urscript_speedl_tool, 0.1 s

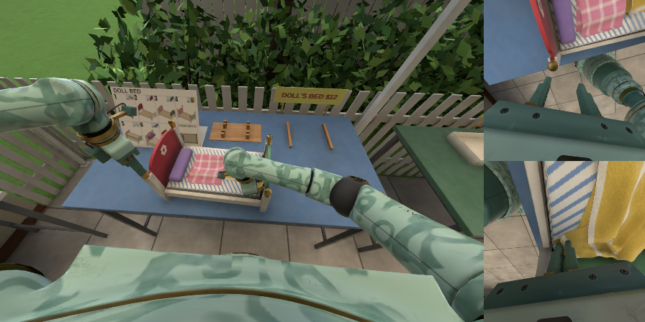R 50 574 279, 30 95 7, -12 -3 99, 6. L -308 384 256, 0 100 -1, 84 -1 -54, 50. Base. Head 4 54. Camera 1484, 0 81 58, 100 0 0

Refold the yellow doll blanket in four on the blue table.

speedl(in_tool([-0.001, 0.011, 0.001, 0.00, 0.00, 0.00]), a=5) # right
rq_move(249) # right
speedl(in_tool([0.000, 0.000, 0.000, 0.00, 0.00, 0.00]), a=5) # left
rq_move(139) # left
set_base([0.000, 0.000, 0.00])
set_head([0.00, 0.00])
